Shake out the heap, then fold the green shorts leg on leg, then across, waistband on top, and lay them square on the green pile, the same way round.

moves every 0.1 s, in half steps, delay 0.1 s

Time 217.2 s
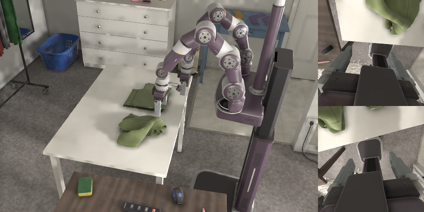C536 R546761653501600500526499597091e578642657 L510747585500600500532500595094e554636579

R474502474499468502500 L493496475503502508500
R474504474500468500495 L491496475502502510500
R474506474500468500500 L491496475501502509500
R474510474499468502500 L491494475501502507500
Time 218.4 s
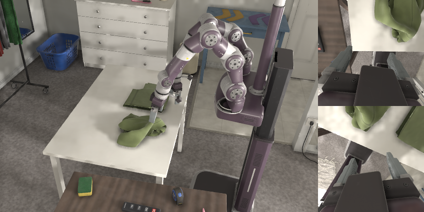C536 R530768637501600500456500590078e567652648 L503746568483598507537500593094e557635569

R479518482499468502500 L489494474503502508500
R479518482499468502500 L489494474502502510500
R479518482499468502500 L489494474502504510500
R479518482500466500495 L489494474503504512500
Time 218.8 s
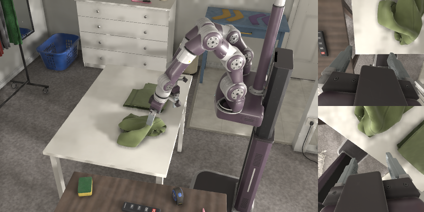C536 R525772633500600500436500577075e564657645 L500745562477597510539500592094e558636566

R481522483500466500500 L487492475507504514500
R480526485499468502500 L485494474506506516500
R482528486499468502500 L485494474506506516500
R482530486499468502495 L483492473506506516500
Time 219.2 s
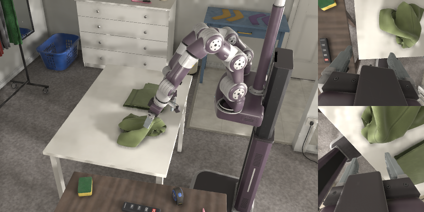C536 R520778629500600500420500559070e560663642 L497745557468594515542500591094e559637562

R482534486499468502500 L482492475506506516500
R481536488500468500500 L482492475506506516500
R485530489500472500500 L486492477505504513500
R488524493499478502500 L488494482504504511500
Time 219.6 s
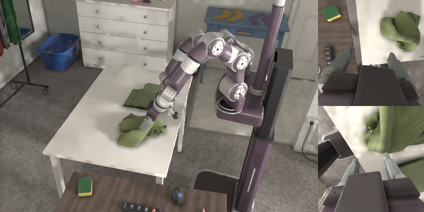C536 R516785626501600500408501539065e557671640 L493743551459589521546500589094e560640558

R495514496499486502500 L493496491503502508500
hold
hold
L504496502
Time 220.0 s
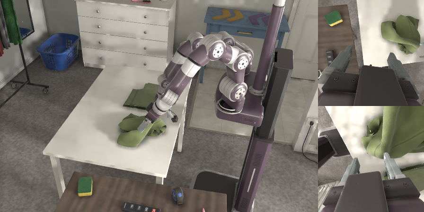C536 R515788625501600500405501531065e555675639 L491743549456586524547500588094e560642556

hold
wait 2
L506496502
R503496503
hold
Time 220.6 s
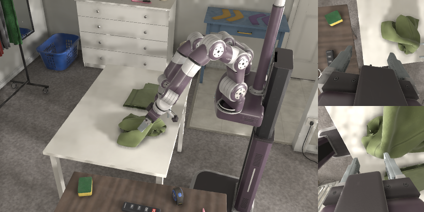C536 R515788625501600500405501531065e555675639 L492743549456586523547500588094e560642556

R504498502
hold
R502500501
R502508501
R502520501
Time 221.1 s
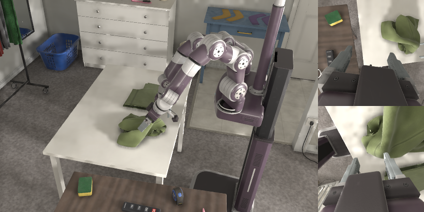C536 R515788626500600500405501531065e555675639 L492743549456586523547500588094e560642556

R502534501
R501542503
R503546503
R504546502501500503500
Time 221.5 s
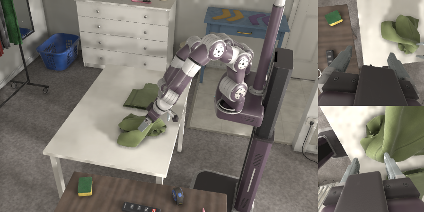C536 R515796626501600500405501531065e554680639 L492743549456586523547500588094e560642556

R502546501
R502542501
R501534503
R501524503
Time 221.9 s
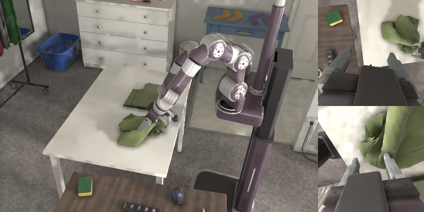C536 R515805626500600500405500531065e552689638 L492743549456586523547500588094e560642556

R504512502
hold
R502500501
R502500501
R502500501500500500486
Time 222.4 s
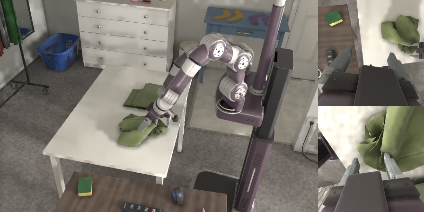C536 R515808626500600500405499531065e551692638 L492743549456586523547500588094e560642556

hold
hold
hold
R504498502500500500487
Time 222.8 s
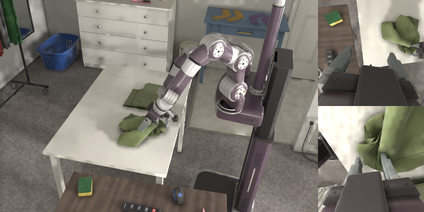C536 R515808626499600500405499531051e551692638 L492743549456586523547500588094e560642556

hold
hold
R502500501500500500487
hold
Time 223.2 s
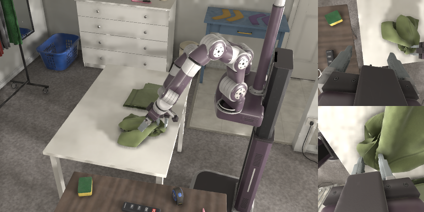C536 R515808626499600500405499531026e552692638 L492743549456586523547500588094e560642556

hold
R504498502500500500488
hold
hold
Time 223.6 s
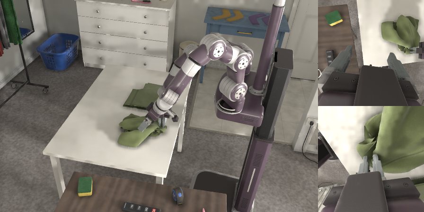C536 R515808626499600501405499531013e552692638 L492743549456586523547500588094e560642556

R502498501500500500487
hold
hold
hold
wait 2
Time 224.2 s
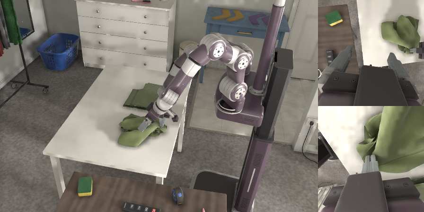C536 R515808626499600501405499531001e552692638 L492743549456586523547500588094e560642556

hold
hold
R500488500
R498474499499500502500
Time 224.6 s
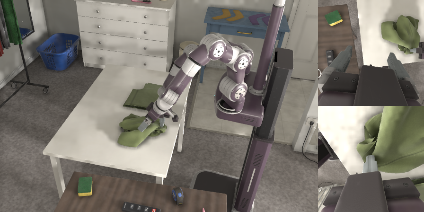C536 R515808626499600501405499531000e552692638 L492743549456586523547500588094e560642556

R494458499500500504500
R492448499502500505500
R491442496502500505500
R491444496500500504500
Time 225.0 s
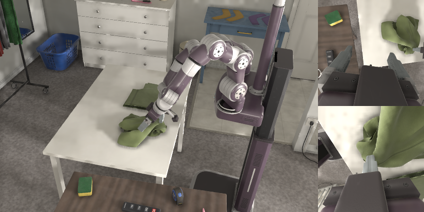C536 R513799625496600501405496531000e553685638 L492743549456586523547500588094e560642556

R494464498
hold
R502498501
R502498501500500500539
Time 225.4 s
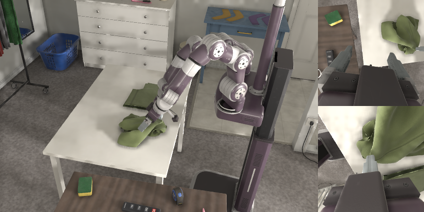C536 R512793625495600501405495531000e554679638 L492743549456586523547500588094e560642556

R500502504499500497500
R494508508498500495540
R493518512499500493532
R495528511498500495500
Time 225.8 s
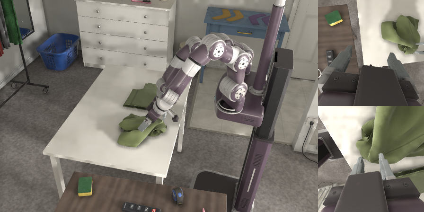C536 R511794626498600500405498531054e553681639 L492743549456586523547500588094e560642556

R499534508499500497500
R500536504
R501540503500500500500
R501542503
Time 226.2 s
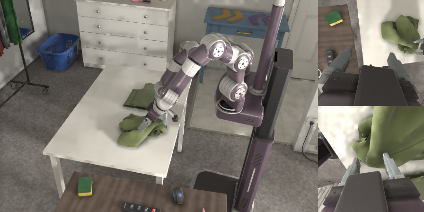C536 R510802627500600500405500531062e551688640 L492743549456586523547500588094e560642556

R501538503
R501530503
R502518501
R504508502
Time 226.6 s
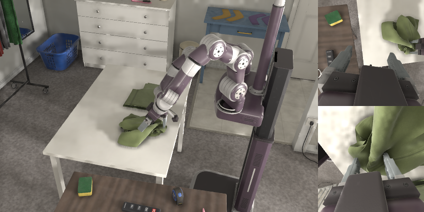C536 R510809627500600500405500531063e550696640 L492743549456586523547500588094e560642556

hold
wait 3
R504502502
hold
R504502502
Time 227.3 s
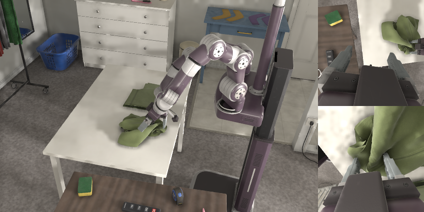C536 R510810627500600500405500531063e550697640 L492743549456586523547500588094e560642556

R504502500
hold
R504502502
R504504502
hold
R504502502500500500493
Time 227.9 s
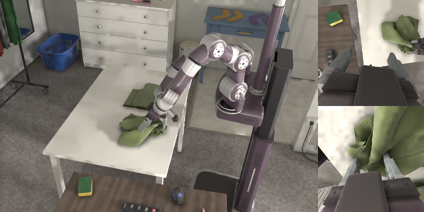C536 R509811627499600500405500531063e550697640 L492743549456586523547500588094e560642556

hold
R504504500
R506504501
R506502501499500497494
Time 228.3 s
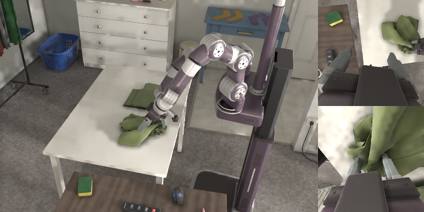C536 R509811627499600500405499531056e550697640 L492743549456586523547500588094e560642556

hold
R506504502501500498493
hold
R506504501
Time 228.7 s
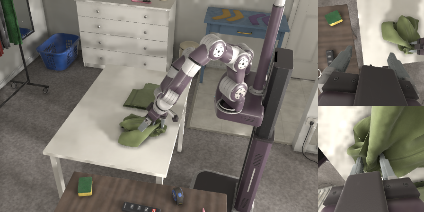C536 R509811627499600500405499531044e550697640 L492743549456586523547500588094e560642556

hold
R506504502499500497493
hold
R506504501501500498494
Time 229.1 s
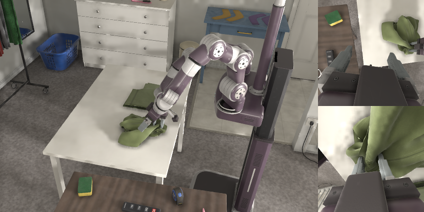C536 R509811627499600500405499531037e550698640 L492743549456586523547500588094e560642556

hold
R508504501501500498493
hold
R506504502499498497493
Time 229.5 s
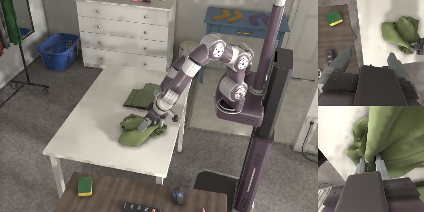C536 R509811627499600500405499532026e550698639 L492743549456586523547500588094e560642556

hold
R506504501500500500493
hold
R506504501501500498494
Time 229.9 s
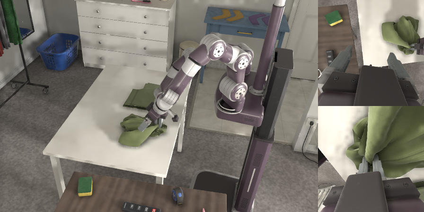C536 R509811627499600500405499531014e550698640 L492743549456586523547500588094e560642556

hold
R506504502499500497494
R506504502498500499494
R506504502500500500495
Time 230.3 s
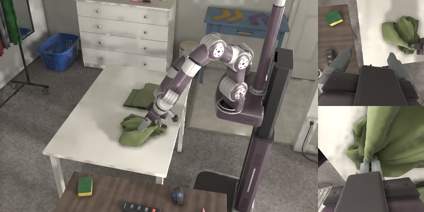C536 R509811627499600500405500531009e550698640 L492743549456586523547500588094e560642556

R506504502501500498495
hold
hold
hold
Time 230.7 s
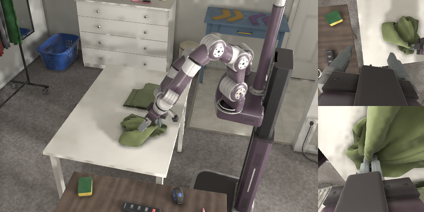C536 R509811627500600500405500531009e550698640 L492743549456586523547500588094e560642556

R506506501
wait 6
R501486498500498500500
R499470497
R494448493501496503500
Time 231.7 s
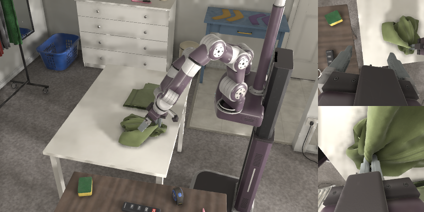C536 R509809627499600500405499531008e550697640 L492743549456586523547500588094e560642556

R489432491502496505500
R485420489502496505500
R487420490502496505500
R486422492
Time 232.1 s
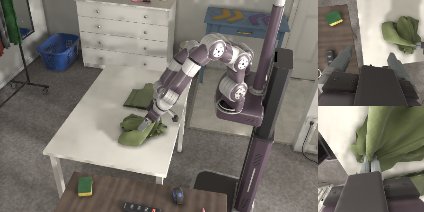C536 R506796625496600501404496528007e552687639 L492743549456586523547500588094e560642556

R485422494502496505500
R483420493502496505500
R485420494501496507500
R485420496500498511500
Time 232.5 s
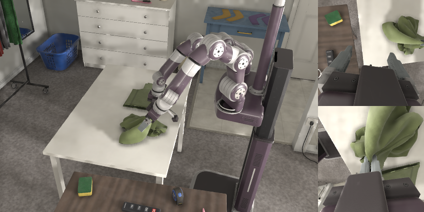C536 R502779623492600502404492526007e555675638 L492743549456586523547500588094e560642556

R483420495500498515500
R483422495502498516500
R480420496502498516500
R479420498500498515500
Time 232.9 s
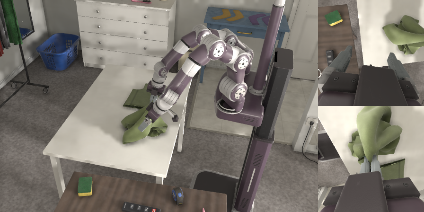C536 R498763622482598503405482524007e560664639 L492743549456586523547500588094e560642556

R481420498500500515500
R483422499502500516500
R481420498501498518500
R481418498501498518500
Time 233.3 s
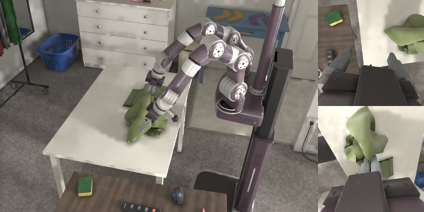C536 R494747621471596503407471524007e565655640 L492743549456586523547500588094e560642556

R481418498502498516500
R481420498502498516500
R480420500499498517500
R482418501497498516500
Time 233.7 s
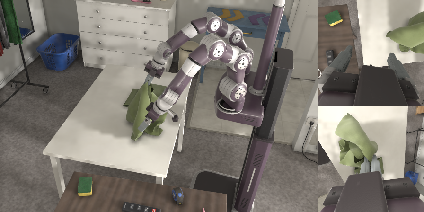C536 R489731620460591503411460522007e570648641 L492743549456586523547500588094e560642556

R482416501497500516500
R483418499496500515500
R485418500494500515500
R485418500494498515500
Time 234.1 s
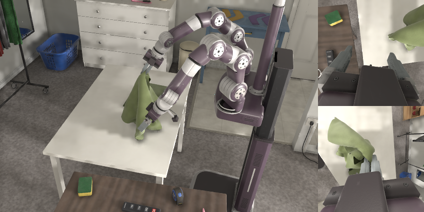C536 R485714620450587500416452523007e575643643 L492743549456586523547500588094e560642556

R483418499492498514500
R482418501492500514500
R484418502491500516500
R484418502491500516500
